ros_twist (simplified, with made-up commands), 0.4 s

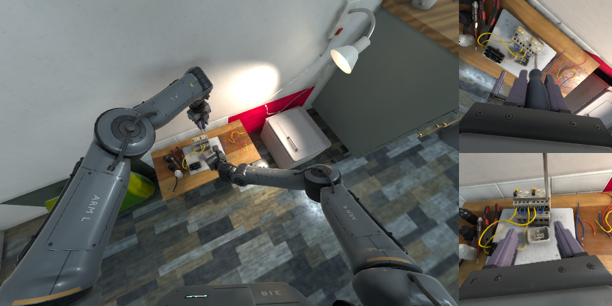R 554 95 402, 70 43 -57, 52 -85 0, 64. L 650 115 535, -1 0 -100, 72 -70 0, 30. Base. Head -2 67. Camera 219 -2 1175, 39 -1 -92, -4 -100 0

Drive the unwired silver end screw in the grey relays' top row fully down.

right_twist: {linear: {x: 0.000, y: 0.000, z: 0.000}, angular: {x: 0.00, y: 0.00, z: 0.00}}
right_gripper: {position: 0.064}
left_twist: {linear: {x: 0.000, y: 0.001, z: 0.000}, angular: {x: 0.04, y: 0.03, z: -2.10}}
left_gripper: {position: 0.000}
cmd_vel: {linear: {x: 0.000, y: 0.000}, angular: {z: 0.000}}
head: {pan: 0.00, tilt: 0.00}
